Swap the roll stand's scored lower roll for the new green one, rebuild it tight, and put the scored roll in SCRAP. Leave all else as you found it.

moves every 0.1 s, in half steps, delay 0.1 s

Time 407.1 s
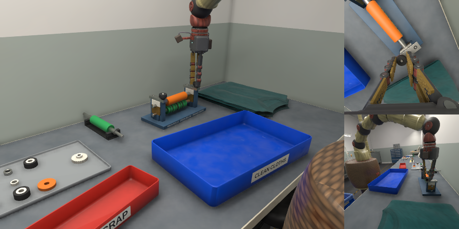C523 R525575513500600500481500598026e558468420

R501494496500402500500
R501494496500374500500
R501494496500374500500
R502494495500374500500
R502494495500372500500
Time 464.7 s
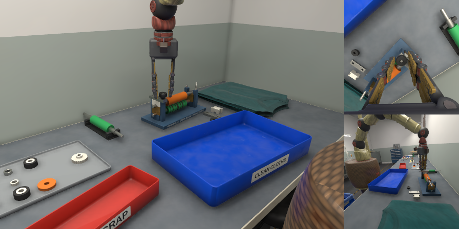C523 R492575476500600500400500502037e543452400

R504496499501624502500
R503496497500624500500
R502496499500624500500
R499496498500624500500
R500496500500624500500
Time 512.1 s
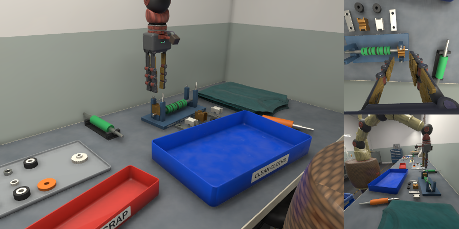C523 R487570481500600500433500425039e540454402

R504498501
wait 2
R501496497
hold
R503508497
R504528494
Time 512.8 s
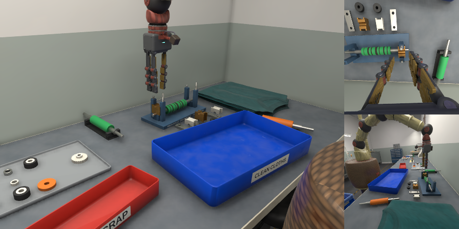C523 R487571481500600500433500425039e540455402

R504548494
R503560497
R502560499
R503554497
R501536497503500501475
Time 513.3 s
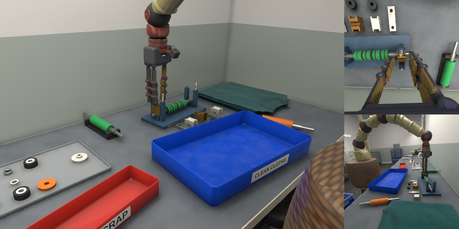C523 R488583480500600499433500425039e539461404

R503518497
hold
hold
hold
R502498499
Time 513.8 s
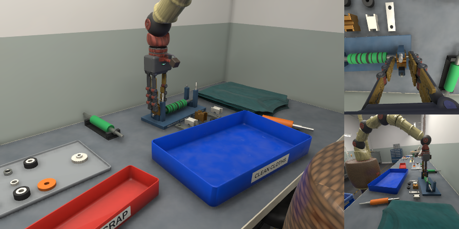C523 R488588480500600500433500425034e538463405

hold
hold
hold
R502474499
R502450499
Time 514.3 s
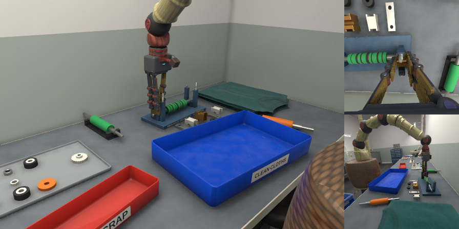C523 R488588480500600500433500425025e538463405

R502424499
R501416497
R501412497
R503414497
R510426486
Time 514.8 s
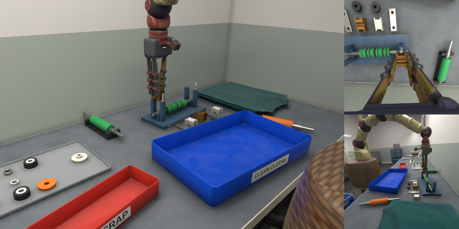C523 R488572480500600501433500425025e541454401

R519440470
R536464440
R551484418
R557506409
R551524422
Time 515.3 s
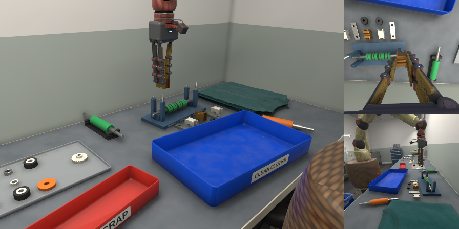C523 R494561470500600501433500425025e547440392

R533558450
R516590475
R505614492497500499500
R501616497
R504600499
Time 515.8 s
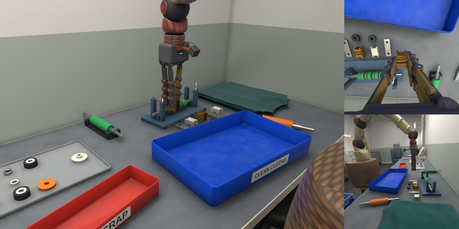C523 R501578458500600500433500425025e547442391

R504580499
R503552497
R502530499
R500508500
R502500499
